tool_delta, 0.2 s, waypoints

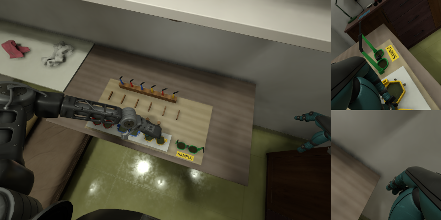R 477 480 99, 0 100 0, 30 0 96, 96, tips 15 -12 123, 21 106 124, 4 106 125, -13 107 122. L -59 763 138, 3 100 -2, -96 4 27, 1, tips 15 -35 124, 16 -58 126, 7 -44 68, -10 -42 60. Base. Head 17 69. Camera 821, 0 93 36, 100 0 0

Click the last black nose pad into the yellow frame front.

Rt500500500 L500500505500499500499t501495498i501504499m500500500r500500500
